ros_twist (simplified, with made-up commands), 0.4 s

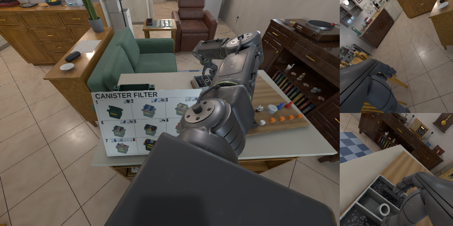R 180 -803 927, 6 -8 -99, -78 -62 0, 49, tips 12 9 104, 20 70 105, 5 70 105, -8 33 53, -18 33 49. L 514 241 1244, 0 0 -100, -100 0 0, 81, tips 13 10 103, 18 -89 104, 3 -90 105, -11 -90 102, -24 -88 86. Base. Head -63 52. Camera 86 -70 1405, 28 -55 -78, -89 -45 0

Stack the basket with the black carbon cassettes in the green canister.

right_twist: {linear: {x: -0.002, y: 0.001, z: -0.022}, angular: {x: 0.00, y: 0.00, z: 0.00}}
right_gripper: {position: 0.050}
right_thumb: {thumb_x: 0.000, thumb_y: 0.000, thumb_z: 0.000}
right_index: {index_x: 0.000, index_y: 0.000, index_z: 0.000}
right_middle: {middle_x: 0.000, middle_y: 0.000, middle_z: 0.000}
right_ring: {ring_x: 0.000, ring_y: 0.002, ring_z: 0.003}
right_little: {little_x: 0.000, little_y: 0.000, little_z: 0.002}
left_twist: {linear: {x: 0.000, y: 0.000, z: 0.000}, angular: {x: 0.00, y: 0.00, z: 0.00}}
left_gripper: {position: 0.081}
left_thumb: {thumb_x: 0.000, thumb_y: 0.000, thumb_z: 0.000}
left_index: {index_x: 0.000, index_y: 0.000, index_z: 0.000}
left_middle: {middle_x: 0.000, middle_y: 0.000, middle_z: 0.000}
left_ring: {ring_x: 0.000, ring_y: 0.000, ring_z: 0.000}
left_little: {little_x: 0.000, little_y: 0.000, little_z: 0.000}
cmd_vel: {linear: {x: 0.000, y: 0.000}, angular: {z: 0.000}}
head: {pan: 0.00, tilt: 0.00}
